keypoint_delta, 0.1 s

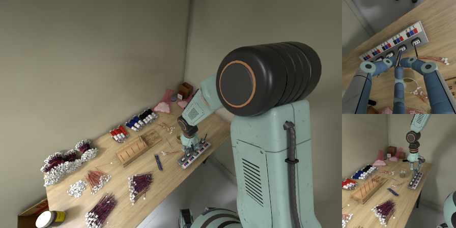R 110 666 319, 14 99 -2, -93 14 34, 7, tips 0 -14 147, 10 6 145, -9 5 145. Base. Camera 796, 0 76 66, 100 0 0

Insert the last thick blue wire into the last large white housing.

R499487500504499498496500502t500499500i502501500m498501500 B500500500
